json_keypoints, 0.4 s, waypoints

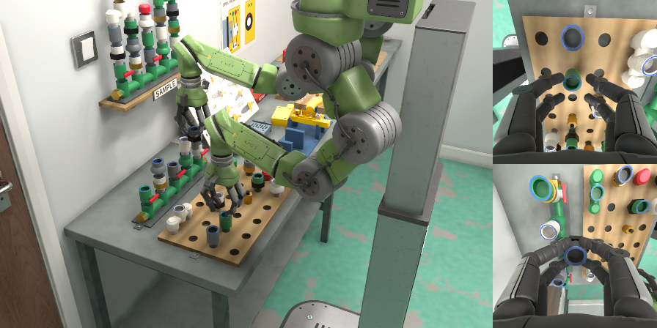R 550 -52 206, 0 1 -100, -100 0 0, 9, tips 19 -12 146, 18 14 145, -18 15 146, -18 -15 146. L 360 118 84, 0 0 -100, 100 0 0, 31, tips 18 24 146, 18 -24 146, -18 -24 146, -18 24 147. Base. Camera -179 1073 904, 37 -76 -53, -90 -44 0
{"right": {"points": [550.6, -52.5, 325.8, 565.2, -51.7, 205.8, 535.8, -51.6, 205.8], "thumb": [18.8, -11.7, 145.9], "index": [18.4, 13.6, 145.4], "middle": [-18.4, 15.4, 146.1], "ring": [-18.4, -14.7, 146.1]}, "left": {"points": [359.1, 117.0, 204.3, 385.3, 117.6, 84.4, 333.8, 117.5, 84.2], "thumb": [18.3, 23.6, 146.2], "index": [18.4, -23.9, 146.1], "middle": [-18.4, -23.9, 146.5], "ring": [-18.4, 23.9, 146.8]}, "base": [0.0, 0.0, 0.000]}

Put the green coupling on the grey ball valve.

{"right": {"points": [593.3, -127.4, 353.0, 603.3, -127.3, 233.0, 583.3, -127.2, 233.0], "thumb": [18.0, -3.6, 142.7], "index": [18.4, 2.2, 140.8], "middle": [-18.4, 1.2, 140.3], "ring": [-18.4, -0.4, 140.6]}, "left": {"points": [354.7, 115.5, 198.2, 380.6, 115.3, 78.2, 328.6, 115.2, 78.2], "thumb": [18.2, 23.3, 146.2], "index": [18.4, -24.0, 146.1], "middle": [-18.4, -24.2, 146.5], "ring": [-18.4, 24.6, 146.7]}}
